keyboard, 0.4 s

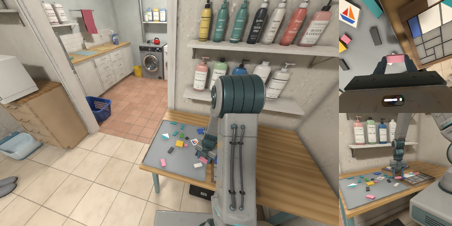R 203 685 422, -1 100 0, 80 1 -60, 49. Base. Camera 749, 0 62 78, 100 0 0

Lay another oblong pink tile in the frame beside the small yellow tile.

> d86 f1 s22 q8 x3
